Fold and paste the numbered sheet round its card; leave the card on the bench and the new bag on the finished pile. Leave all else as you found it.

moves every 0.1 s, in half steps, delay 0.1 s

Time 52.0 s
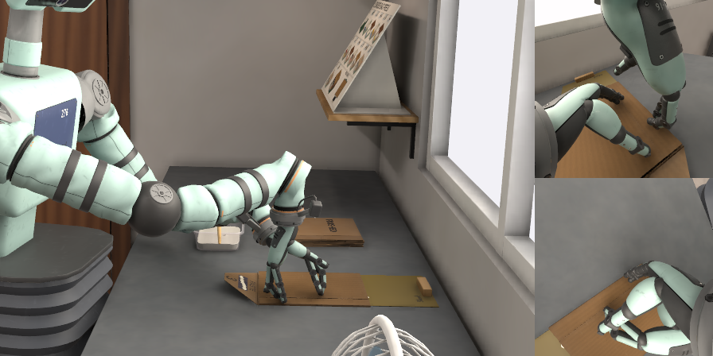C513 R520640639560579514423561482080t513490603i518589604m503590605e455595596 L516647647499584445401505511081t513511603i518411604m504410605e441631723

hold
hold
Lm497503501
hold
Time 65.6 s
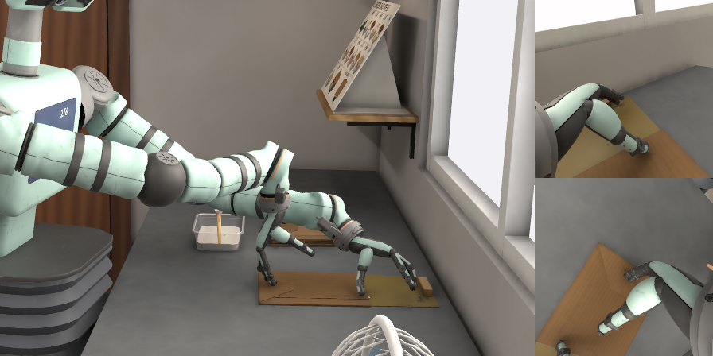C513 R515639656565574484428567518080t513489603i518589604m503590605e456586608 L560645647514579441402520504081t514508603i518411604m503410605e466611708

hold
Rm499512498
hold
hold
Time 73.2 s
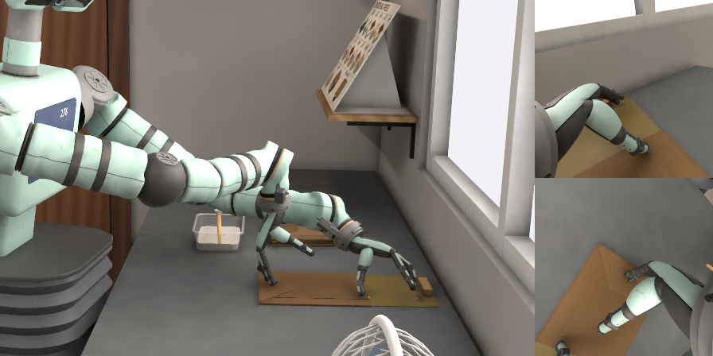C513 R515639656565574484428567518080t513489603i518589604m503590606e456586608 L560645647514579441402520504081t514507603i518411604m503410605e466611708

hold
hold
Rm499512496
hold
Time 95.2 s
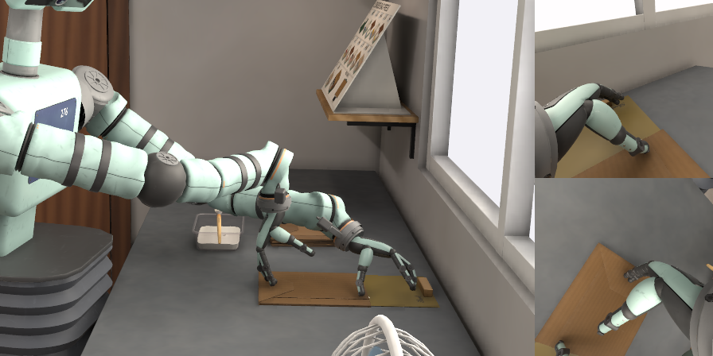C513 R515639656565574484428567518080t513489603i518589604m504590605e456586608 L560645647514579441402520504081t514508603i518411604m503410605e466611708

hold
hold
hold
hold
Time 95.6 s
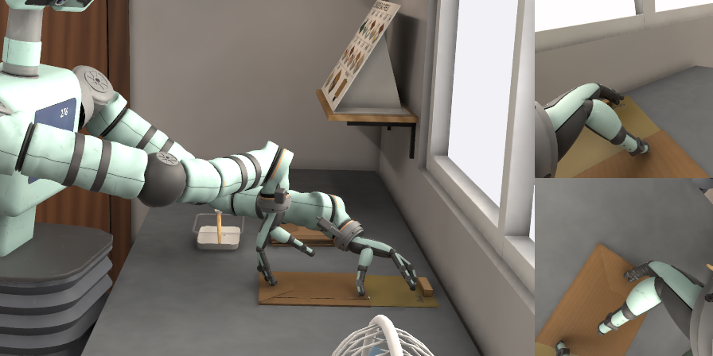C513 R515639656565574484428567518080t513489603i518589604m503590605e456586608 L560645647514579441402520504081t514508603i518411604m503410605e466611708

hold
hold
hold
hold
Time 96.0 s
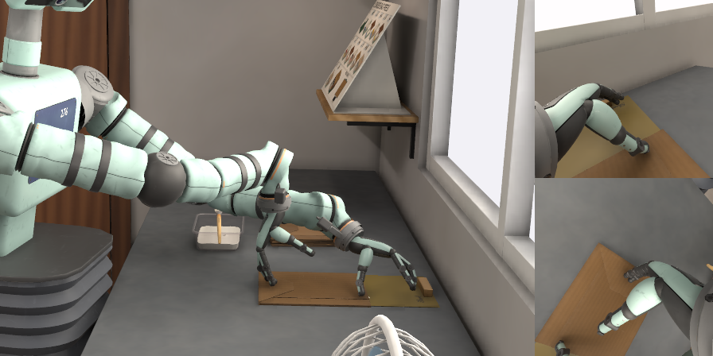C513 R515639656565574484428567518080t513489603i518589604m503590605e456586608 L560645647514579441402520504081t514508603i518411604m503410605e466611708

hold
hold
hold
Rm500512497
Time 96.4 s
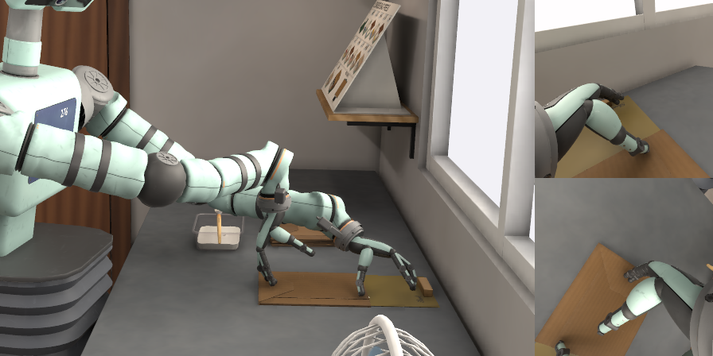C513 R515639656565574484428567518080t513489603i518589604m503590605e456586608 L560645647514579441402520504081t514508603i518411604m503410605e466611708

hold
hold
hold
hold
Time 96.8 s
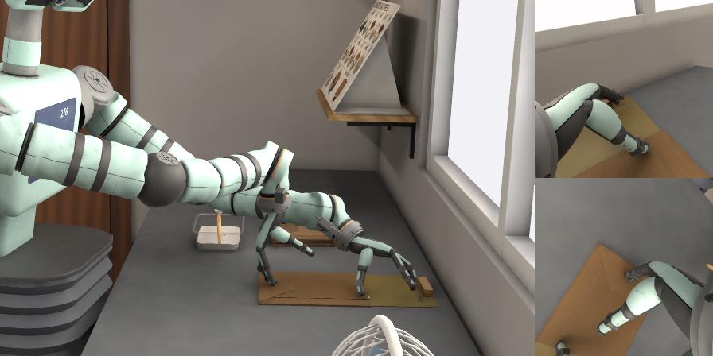C513 R515639656565574484428567518080t513489603i518589604m503590605e456586608 L560645647514579441402520504081t514508603i518411604m503410605e466611708

hold
Lt496498500
hold
hold
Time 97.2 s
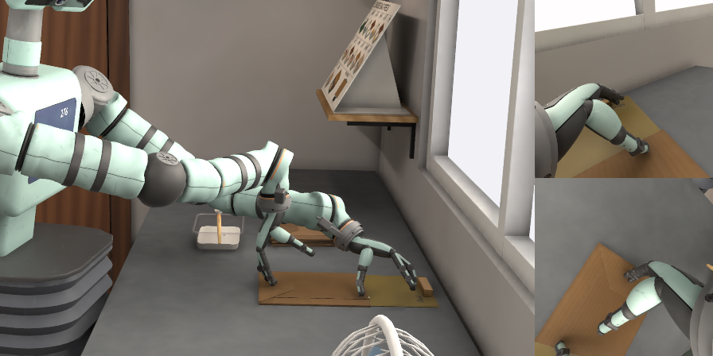C513 R515639656565574484428567518080t513489603i518589604m504590605e456586608 L560645647514579441402520504081t514508603i518411604m503410605e466611708

hold
hold
hold
hold
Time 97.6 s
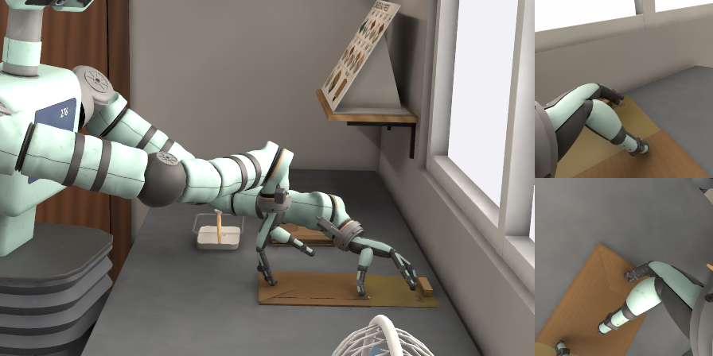C513 R515639656565574484428567518080t513489603i518589604m504590605e456586608 L560645647514579441402520504081t514508603i518411604m503410605e466611708

hold
hold
hold
hold
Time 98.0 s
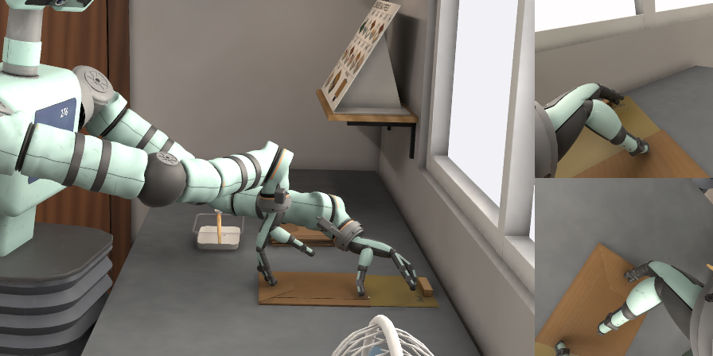C513 R515639656565574484428567518080t513489603i518589604m504590605e456586608 L560645647514579441402520504081t514508603i518411604m503410605e466611708

hold
hold
hold
Rm499512497
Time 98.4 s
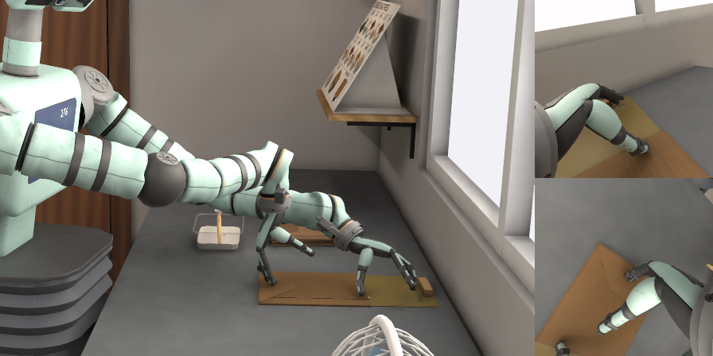C513 R515639656565574484428567518080t513489603i518589604m504590605e456586608 L560645647514579441402520504081t514508603i518411604m503410605e466611708

hold
hold
hold
hold
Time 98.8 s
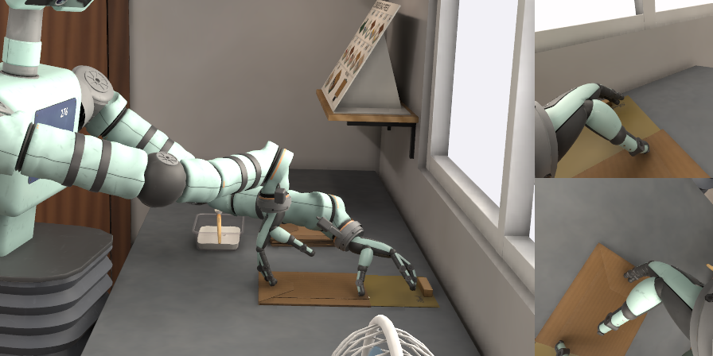C513 R515639656565574484428567518080t513489603i518589604m503590605e456586608 L560645647514579441402520504081t514508603i518411604m503410605e466611708

hold
hold
hold
hold
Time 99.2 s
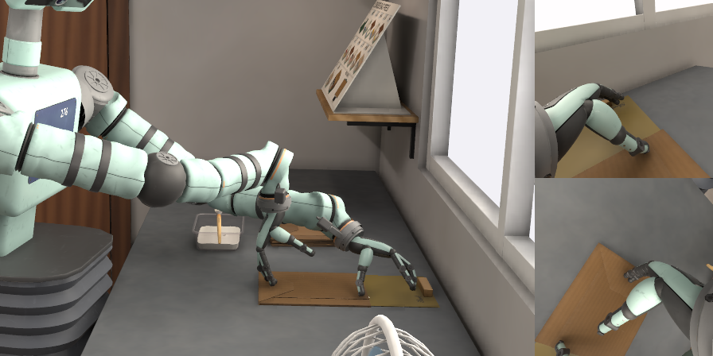C513 R515639656565574484428567518080t513489603i518589604m503590605e456586608 L560645647514579441402520504081t514508603i518411604m503410605e466611708

hold
hold
hold
hold
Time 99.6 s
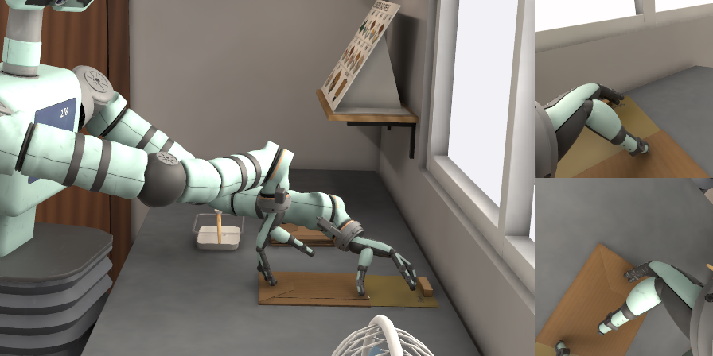C513 R515639656565574484428567518080t513489603i518589604m503590605e456586608 L560645647514579441402520504081t514508603i518411604m503410605e466611708

hold
hold
hold
hold
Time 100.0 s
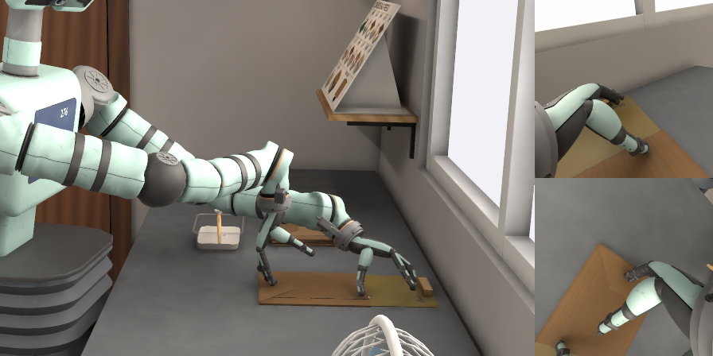C513 R515639656565574484428567518080t513489603i518589604m503590605e456586608 L560645647514579441402520504081t514508603i518411604m503410605e466611708

Rm500512497
hold
hold
hold
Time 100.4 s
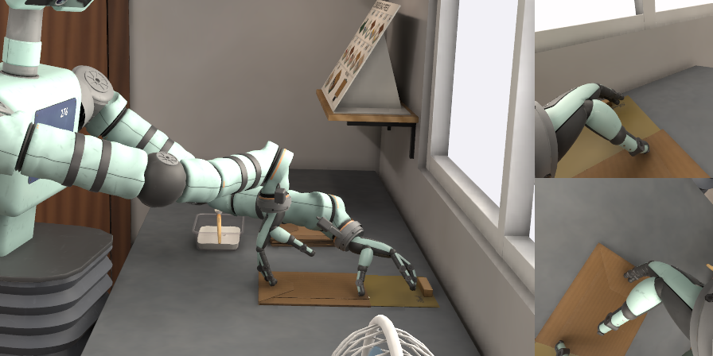C513 R515639656565574484428567518080t513489603i518589604m503590605e456586608 L560645647514579441402520504081t514508603i518411604m503410605e466611708

hold
hold
hold
hold
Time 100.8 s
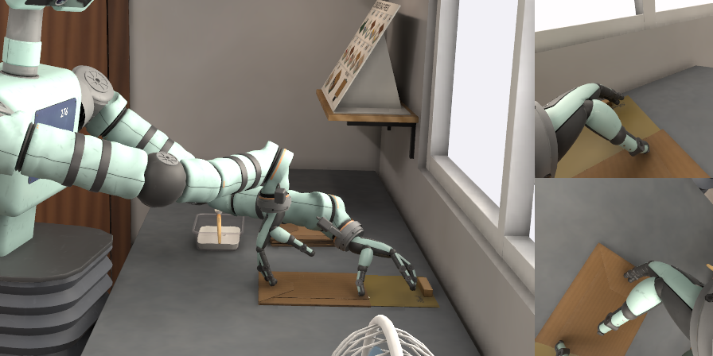C513 R515639656565574484428567518080t513489603i518589604m504590605e456586608 L560645647514579441402520504081t514508603i518411604m503410605e466611708

hold
hold
hold
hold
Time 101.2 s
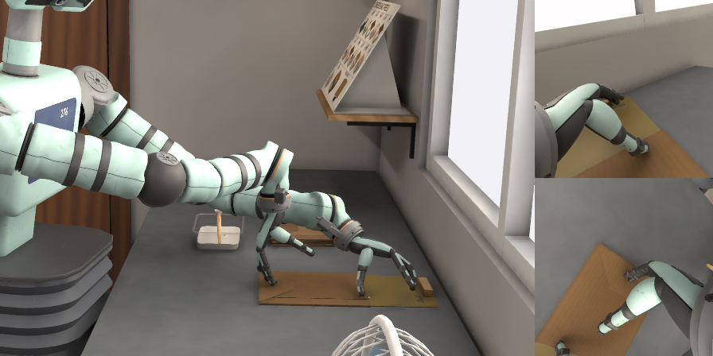C513 R515639656565574484428567518080t513489603i518589604m504590605e456586608 L560645647514579441402520504081t514508603i518411604m503410605e466611708

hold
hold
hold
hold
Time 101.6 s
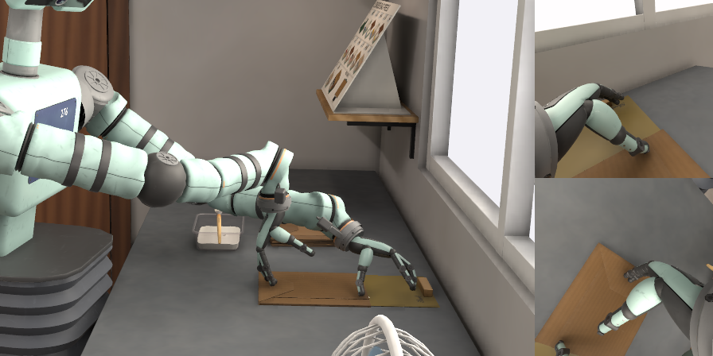C513 R515639656565574484428567518080t513489603i518589604m504590605e456586608 L560645647514579441402520504081t514508603i518411604m503410605e466611708

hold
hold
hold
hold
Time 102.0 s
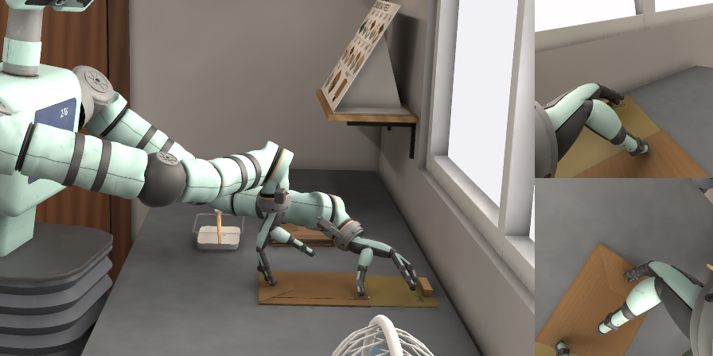C513 R515639656565574484428567518080t513489603i518589604m504590605e456586608 L560645647514579441402520504081t514508603i518411604m503410605e466611708

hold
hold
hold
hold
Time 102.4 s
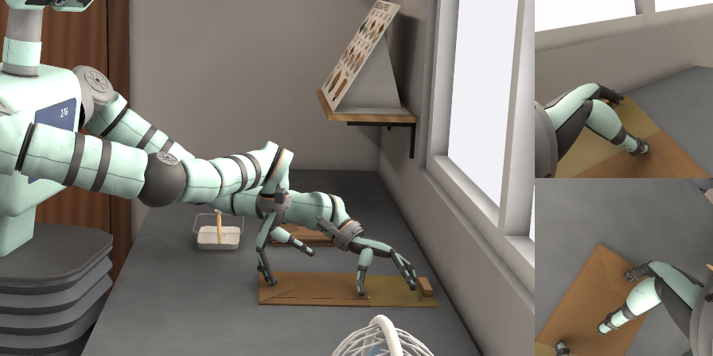C513 R515639656565574484428567518080t513489603i518589604m504590605e456586608 L560645647514579441402520504081t514508603i518411604m503410605e466611708

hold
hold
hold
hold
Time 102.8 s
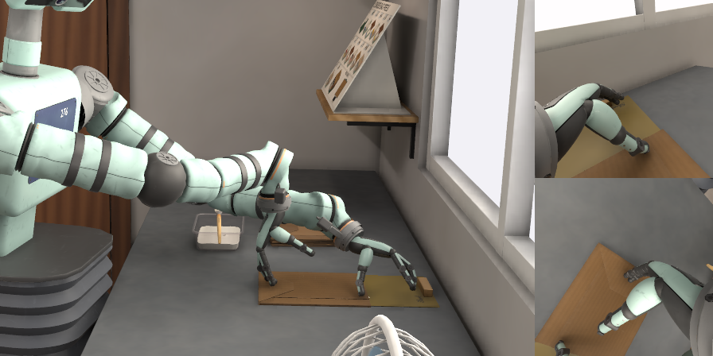C513 R515639656565574484428567518080t513489603i518589604m504590605e456586608 L560645647514579441402520504081t514508603i518411604m503410605e466611708

Rm499512497
hold
hold
hold
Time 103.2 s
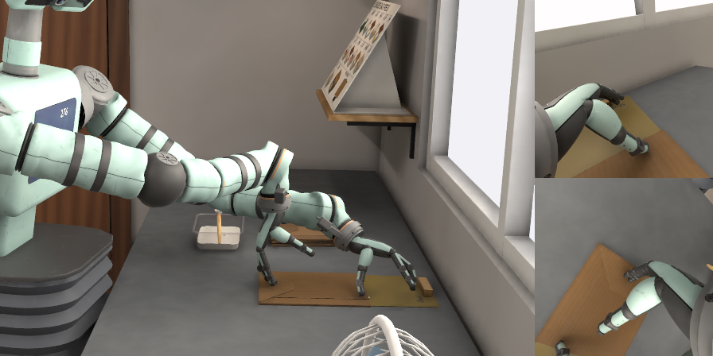C513 R515639656565574484428567518080t513489603i518589604m503590605e456586608 L560645647514579441402520504081t514508603i518411604m503410605e466611708

hold
hold
hold
hold
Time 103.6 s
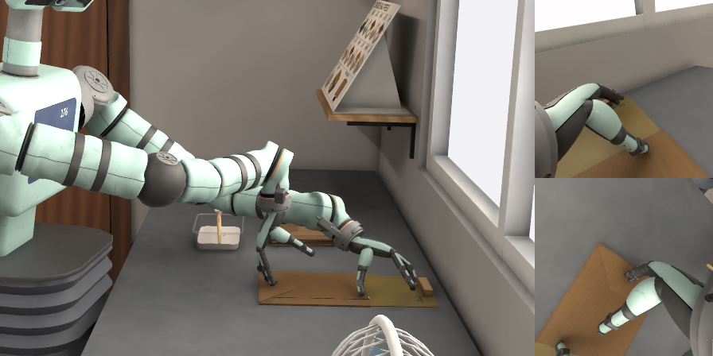C513 R515639656565574484428567518080t513489603i518589604m503590605e456586608 L560645647514579441402520504081t514508603i518411604m503410605e466611708

hold
hold
hold
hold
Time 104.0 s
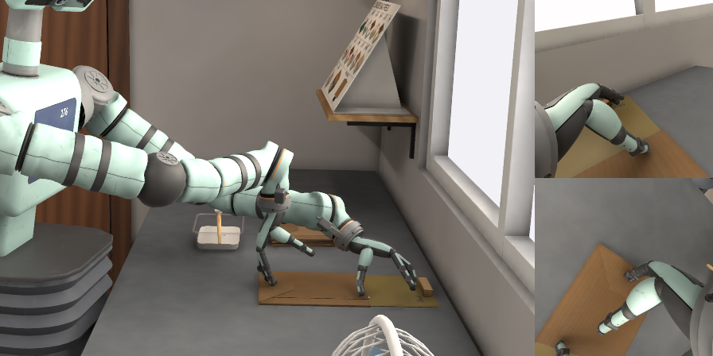C513 R515639656565574484428567518080t513489603i518589604m503590605e456586608 L560645647514579441402520504081t514508603i518411604m503410605e466611708

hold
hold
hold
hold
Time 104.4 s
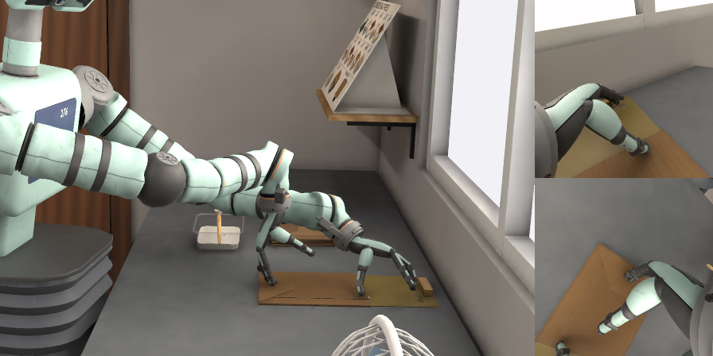C513 R515639656565574484428567518080t513489603i518589604m503590605e456586608 L560645647514579441402520504081t514508603i518411604m503410605e466611708

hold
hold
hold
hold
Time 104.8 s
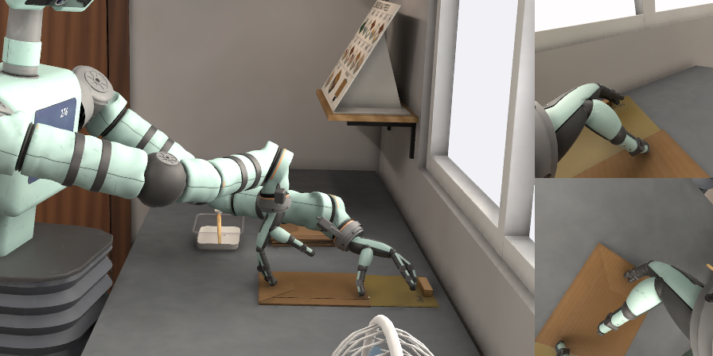C513 R515639656565574484428567518080t513489603i518589604m503590605e456586608 L560645647514579441402520504081t514508603i518411604m503410605e466611708

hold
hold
Rm500511497
hold
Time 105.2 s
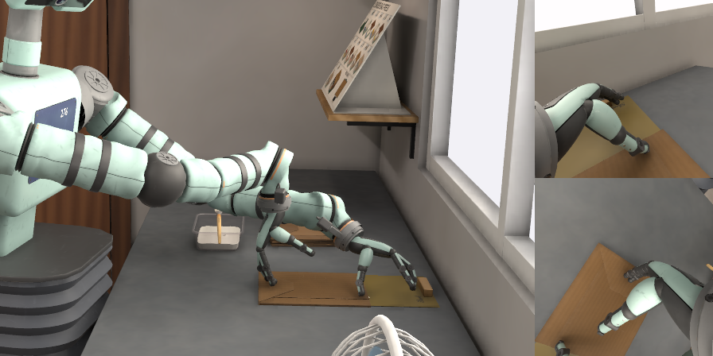C513 R515639656565574484428567518080t513489603i518589604m503590605e456586608 L560645647514579441402520504081t514508603i518411604m503410605e466611708

hold
hold
hold
hold
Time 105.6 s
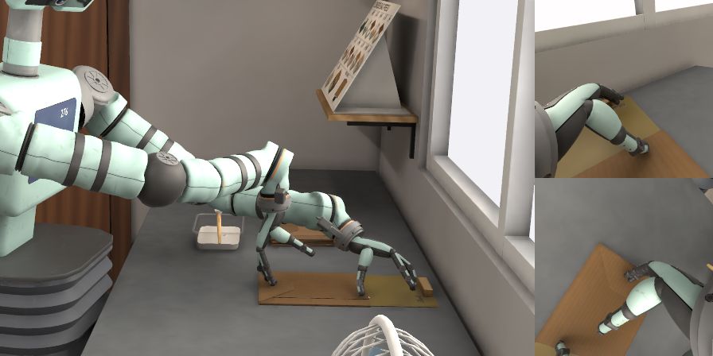C513 R515639656565574484428567518080t513489603i518589604m503590605e456586608 L560645647514579441402520504081t514508603i518411604m503410605e466611708

hold
hold
hold
Rm500512498
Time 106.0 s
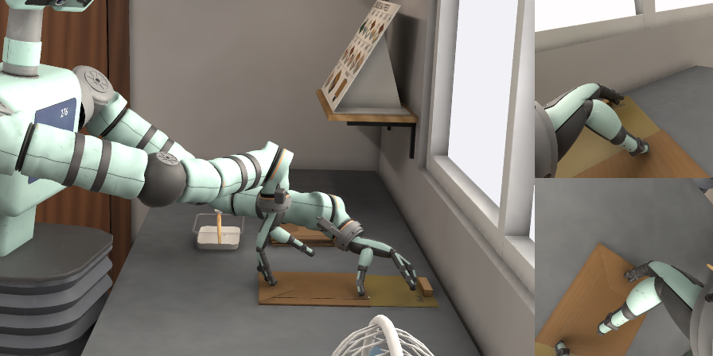C513 R515639656565574484428567518080t513489603i518589604m504590605e456586608 L560645647514579441402520504081t514508603i518411604m503410605e466611708

hold
hold
hold
hold
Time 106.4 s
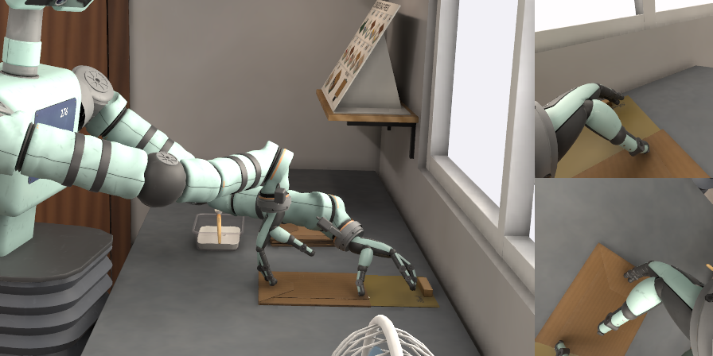C513 R515639656565574484428567518080t513489603i518589604m504590606e456586608 L560645647514579441402520504081t514508603i518411604m503410605e466611708

hold
hold
hold
hold
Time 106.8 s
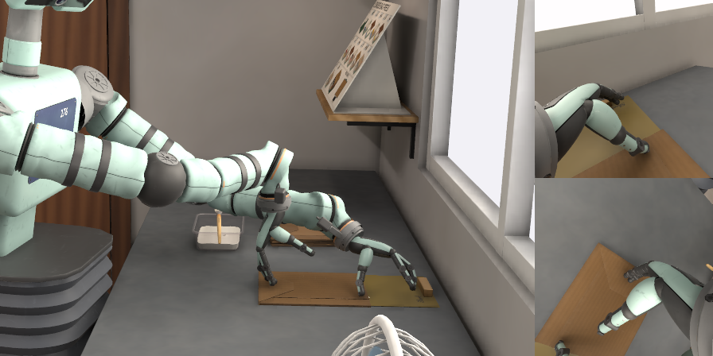C513 R515639656565574484428567518080t513489603i518589604m504590606e456586608 L560645647514579441402520504081t514508603i518411604m503410605e466611708

hold
Rm499511497
hold
hold
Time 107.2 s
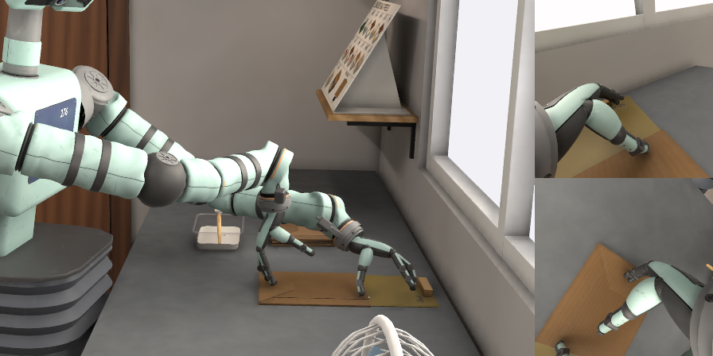C513 R515639656565574484428567518080t513489603i518589604m504590606e456586608 L560645647514579441402520504081t514508603i518411604m503410605e466611708

hold
hold
Rm499512497
hold
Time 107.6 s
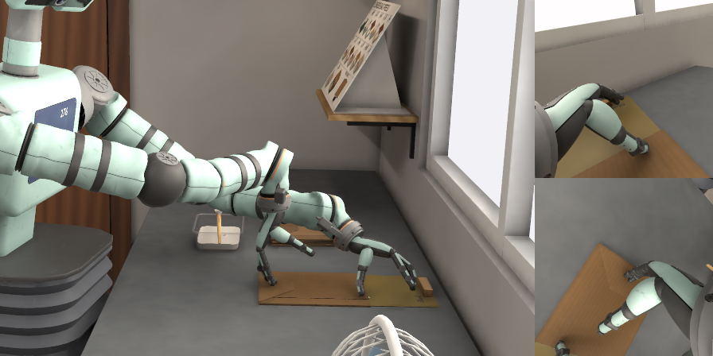C513 R515639656565574484428567518080t513489603i518589604m503590605e456586608 L560645647514579441402520504081t514508603i518411604m503410605e466611708

hold
hold
hold
hold
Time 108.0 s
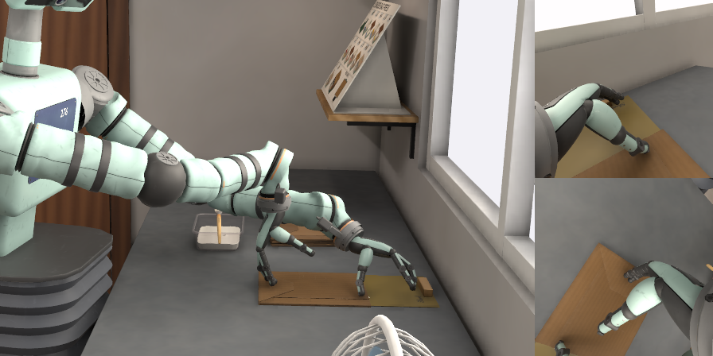C513 R515639656565574484428567518080t513489603i518589604m503590605e456586608 L560645647514579441402520504081t514508603i518411604m503410605e466611708

Rm500512496
hold
hold
hold
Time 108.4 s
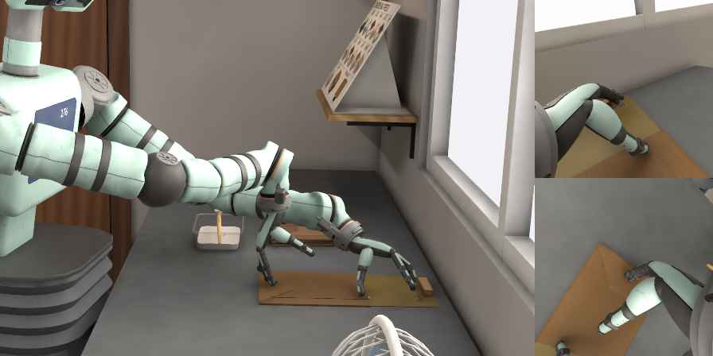C513 R515639656565574484428567518080t513489603i518589604m503590605e456586608 L560645647514579441402520504081t514508603i518411604m503410605e466611708

hold
R497502497m500511498
hold
hold
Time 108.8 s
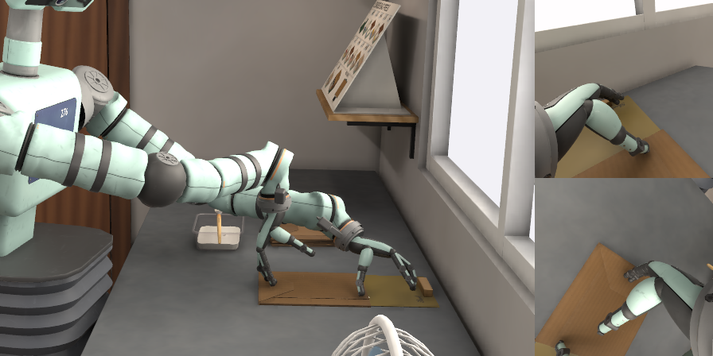C513 R515639656565574484428567518080t513489603i518589604m503590605e456586608 L560645647514579441402520504081t514508603i518411604m503410605e466611708

hold
hold
hold
hold
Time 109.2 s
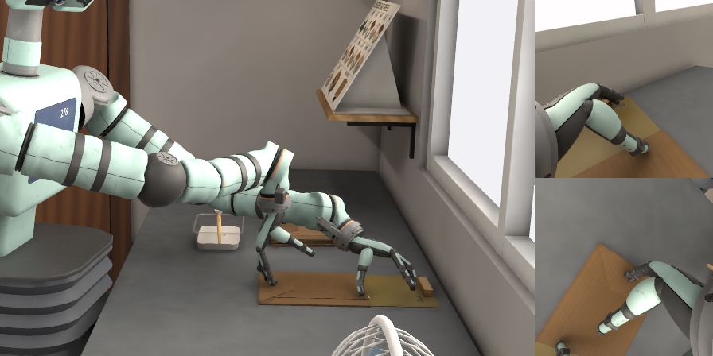C513 R515639656565574484428567518080t513489603i518589604m503590605e456586608 L560645647514579441402520504081t514508603i518411604m503410605e466611708

hold
hold
hold
hold
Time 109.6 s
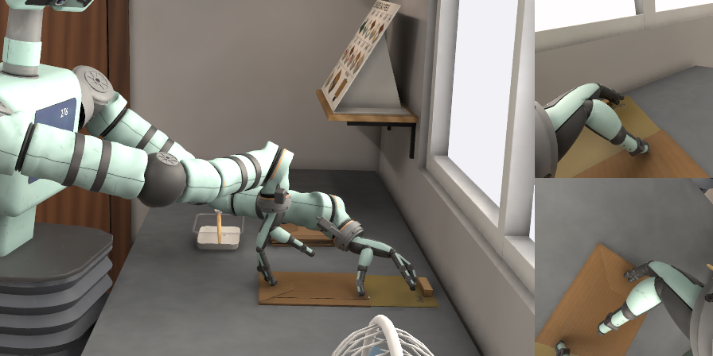C513 R515639656565574484428567518080t513489603i518589604m503590605e456586608 L560645647514579441402520504081t514508603i518411604m503410605e466611708

hold
hold
Rm500511498
hold
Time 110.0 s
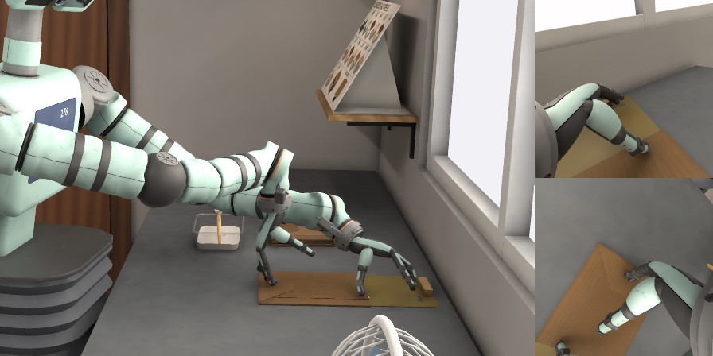C513 R515639656565574484428567518080t513489603i518589604m503590605e456586608 L560645647514579441402520504081t514508603i518411604m503410605e466611708

hold
hold
hold
hold
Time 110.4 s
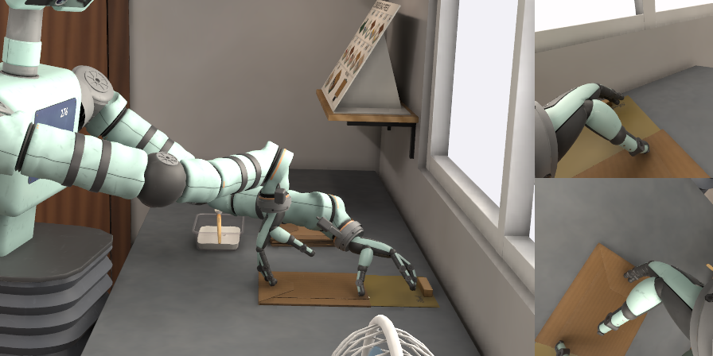C513 R515639656565574484428567518080t513489603i518589604m503590605e456586608 L560645647514579441402520504081t514508603i518411604m503410605e466611708

hold
hold
hold
hold
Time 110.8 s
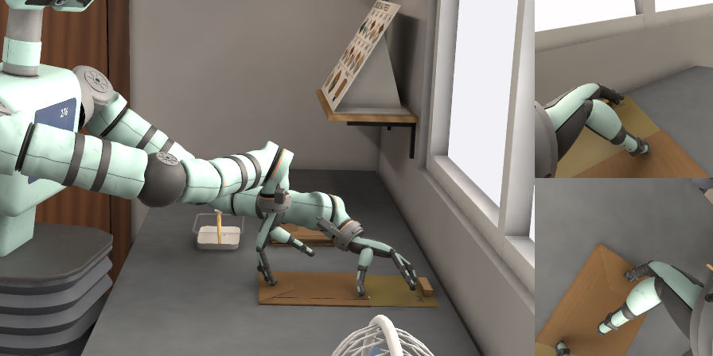C513 R515639656565574484428567518080t513489603i518589604m503590605e456586608 L560645647514579441402520504081t514508603i518411604m503410605e466611708

hold
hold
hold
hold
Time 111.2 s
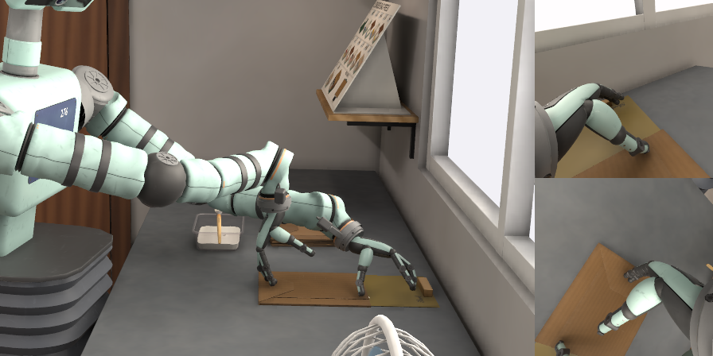C513 R515639656565574484428567518080t513489603i518589604m503590605e456586608 L560645647514579441402520504081t514508603i518411604m503410605e466611708

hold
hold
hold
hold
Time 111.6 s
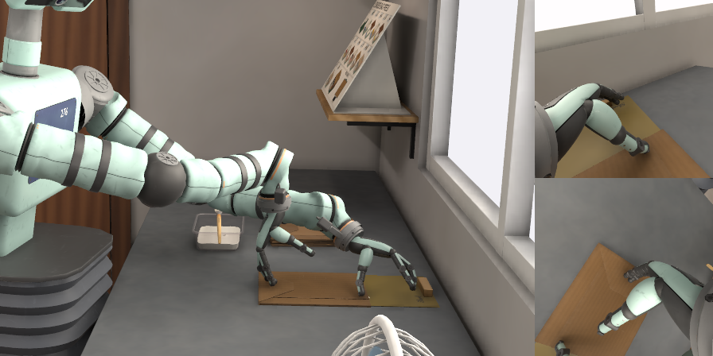C513 R515639656565574484428567518080t513489603i518589604m503590605e456586608 L560645647514579441402520504081t514508603i518411604m503410605e466611708

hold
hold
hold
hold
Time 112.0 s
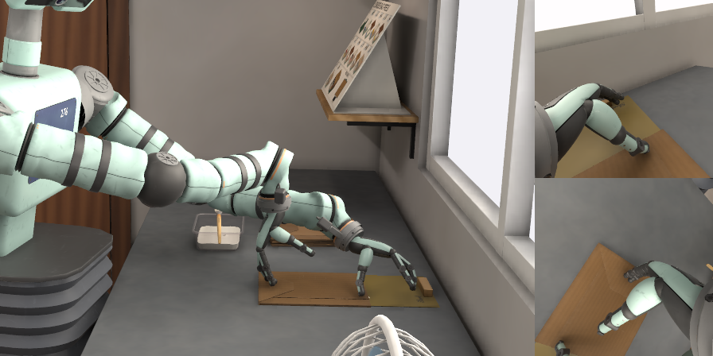C513 R515639656565574484428567518080t513489603i518589604m503590605e456586608 L560645647514579441402520504081t514508603i518411604m503410605e466611708

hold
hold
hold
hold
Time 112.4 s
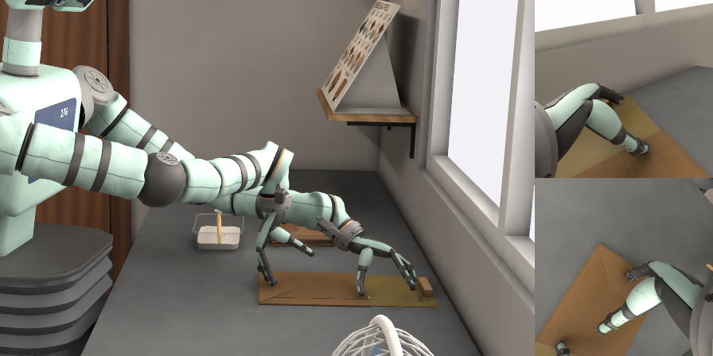C513 R515639656565574484428567518080t513489603i518589604m503590605e456586608 L560645647514579441402520504081t514508603i518411604m503410605e466611708

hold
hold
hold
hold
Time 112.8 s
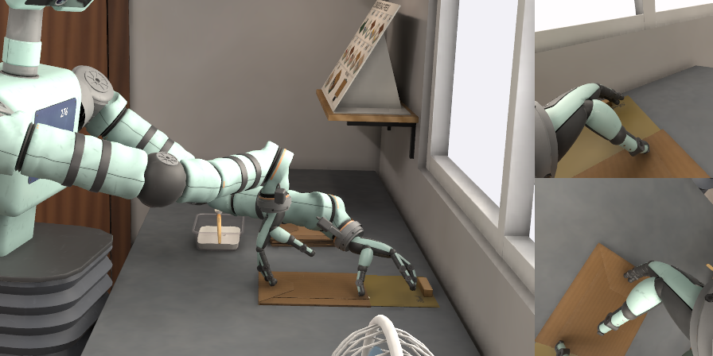C513 R515639656565574484428567518080t513489603i518589604m503590605e456586608 L560645647514579441402520504081t514508603i518411604m503410605e466611708

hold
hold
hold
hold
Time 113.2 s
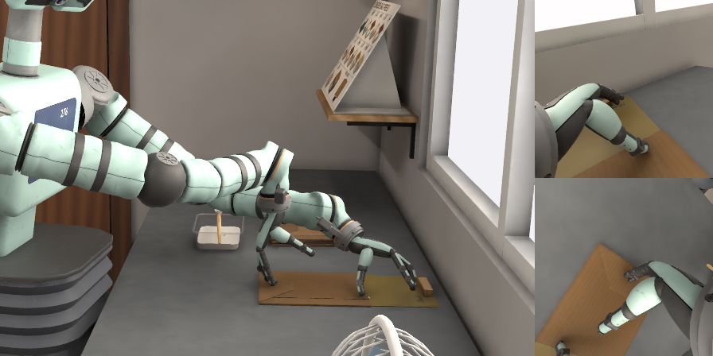C513 R515639656565574484428567518080t513489603i518589604m503590605e456586608 L560645647514579441402520504081t514508603i518411604m503410605e466611708

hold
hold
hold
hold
